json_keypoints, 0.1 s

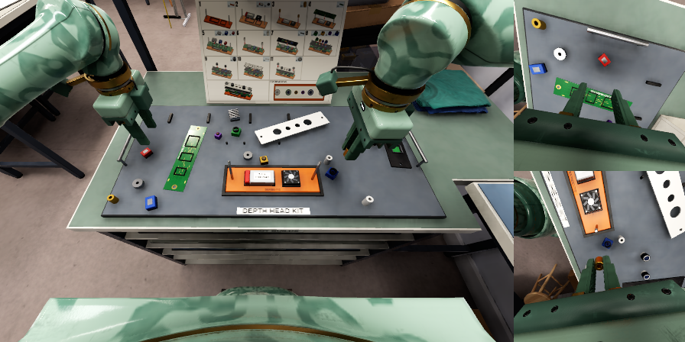R 411 -184 146, 1 -1 -100, 100 -1 1, 14. L 498 260 106, 0 1 -100, 100 -1 0, 44. Base. Head 0 58. Camera 171 0 453, 53 0 -85, 0 -100 0
{"right": {"points": [410.9, -182.7, 266.4, 394.5, -183.4, 146.4, 428.5, -183.6, 146.5]}, "left": {"points": [497.9, 259.0, 225.8, 529.5, 259.9, 105.7, 465.5, 260.5, 105.9]}, "base": [0.0, 0.0, 0.000], "head": [0.000, 1.013]}

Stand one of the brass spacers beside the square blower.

{"right": {"points": [413.9, -146.5, 266.3, 404.8, -146.1, 146.2, 424.7, -146.2, 146.4]}, "left": {"points": [497.8, 258.8, 226.0, 529.4, 259.6, 105.9, 465.4, 260.2, 106.1]}, "head": [-0.002, 1.010]}
